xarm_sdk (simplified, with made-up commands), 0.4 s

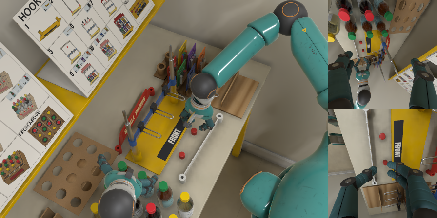R 424 -199 126, 9 -1 -100, 100 -3 9, 22, tips 0 -20 146, 12 19 147, -12 19 147. L 481 94 303, 36 -54 -76, 93 12 35, 126, tips 0 75 145, 12 -74 147, -12 -74 147. Base. Camera 168 352 1208, 30 -44 -85, -88 -48 -6
right.set_servo_cartesian([424.4, -199.4, 126.3, 174.9, 0.1, 88.0])
right.set_gripper_position(147)
right.move_thumb(0.0, -20.2, 145.5)
right.move_index(11.5, 18.5, 146.7)
right.move_middle(-11.5, 19.0, 146.8)
left.set_servo_cartesian([481.0, 94.4, 302.5, 155.4, 32.9, 83.5])
left.set_gripper_position(850)
left.move_thumb(0.0, 75.1, 145.4)
left.move_index(11.5, -74.0, 146.6)
left.move_middle(-11.5, -74.0, 146.6)
base.move(0.0, 0.0, 0.0)

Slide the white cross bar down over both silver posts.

right.set_servo_cartesian([394.8, -182.7, 78.6, 176.7, -0.2, 87.7])
right.set_gripper_position(150)
right.move_thumb(0.0, -20.6, 145.5)
right.move_index(11.5, 18.6, 146.6)
right.move_middle(-11.5, 18.3, 146.7)
left.set_servo_cartesian([481.3, 94.4, 302.7, 155.4, 32.9, 83.5])
